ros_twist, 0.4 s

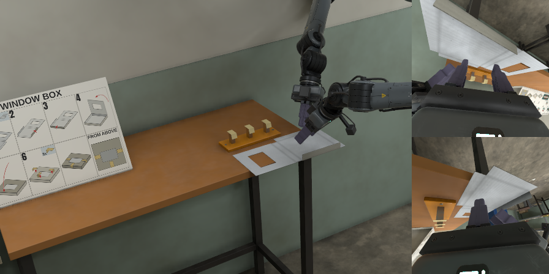R 372 -239 844, 50 34 -80, -54 84 1, 0. L 428 -154 854, 19 -60 -78, 95 30 0, 55. Base. Camera 1454 1161 1709, -41 -79 -45, -86 50 -9

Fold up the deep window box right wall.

right_twist: {linear: {x: -0.001, y: 0.000, z: 0.000}, angular: {x: 0.00, y: 0.00, z: 0.00}}
right_gripper: {position: 0.000}
left_twist: {linear: {x: 0.000, y: 0.000, z: 0.000}, angular: {x: 0.00, y: 0.00, z: 0.00}}
left_gripper: {position: 0.055}
cmd_vel: {linear: {x: 0.000, y: -0.001}, angular: {z: -0.002}}
